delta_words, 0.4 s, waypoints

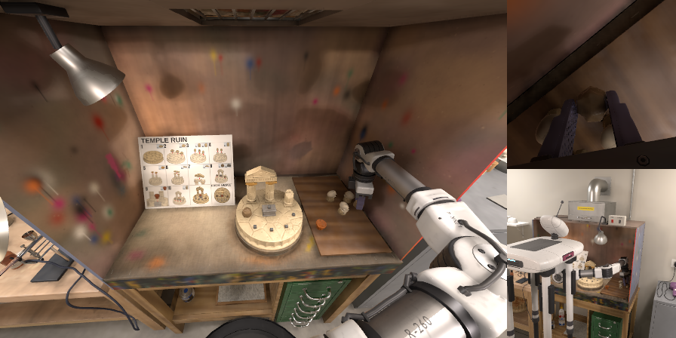R 409 494 450, 19 98 -7, -37 1 -93, 33. Base. Head -2 36. Camera 1433, 0 59 80, 100 0 0

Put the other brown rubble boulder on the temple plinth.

R left 70 up 47 near 15 cw 30 close 33
